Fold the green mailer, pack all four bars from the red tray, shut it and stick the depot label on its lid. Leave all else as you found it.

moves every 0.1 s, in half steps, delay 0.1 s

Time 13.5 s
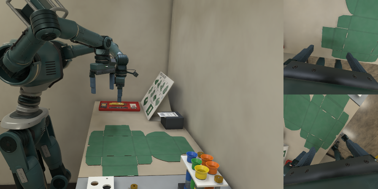C514 R458570521501600501435501424103e421497457 L476593579499600502504502400107e447520644

R486612451500556498496e503560461 L537568396500490498500
R488614451500556500500e506590451 L536574401500492498500
R488616449502556500500e500600450 L533582409500492500500
R490616453500554498500e497592460 L523602441
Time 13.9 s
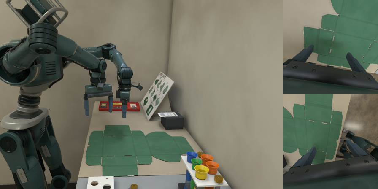C514 R455594511502600501410502456099e422510449 L484607558499600502510502401107e454530621

R489616461500548498500e496586470 L513610472
R493614477500530498500e507576489 L505576493
R497606488e510576499
R499570496e508552503
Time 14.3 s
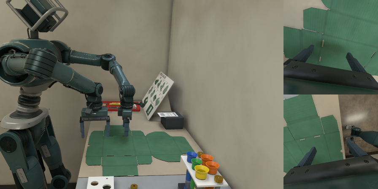C514 R453621503503600500401503488099e423532443 L487627549499600502512502401107e454543609

R500534498e502524500 L500500502
Re500506500
hold
hold
